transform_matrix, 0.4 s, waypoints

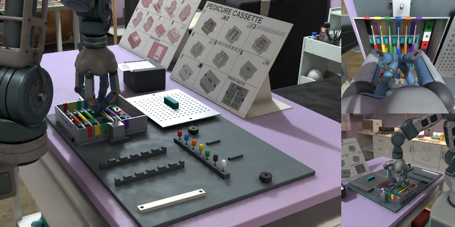R 415 80 75, 0 -1 -100, 71 -71 1, 2, tips 0 -10 154, 10 0 155, 0 11 154, -10 0 155. Base. Camera -19 -1006 544, 48 79 -39, 86 -51 2
matrix: 0.705 0.709 0.002 0.415 0.709 -0.705 -0.006 0.080 -0.003 0.006 -1.000 0.075; gripper: 0.002; thumb: 0.000 -0.010 0.154; index: 0.010 0.000 0.155; middle: 0.000 0.011 0.154; ring: -0.010 0.000 0.155
base: 0.000 0.000 0.000

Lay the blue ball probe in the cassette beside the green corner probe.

matrix: 0.704 0.710 0.004 0.416 0.710 -0.704 -0.002 0.083 0.001 0.005 -1.000 0.070; gripper: 0.000; thumb: 0.000 0.009 0.142; index: -0.020 0.000 0.132; middle: 0.000 -0.018 0.133; ring: 0.020 0.000 0.132
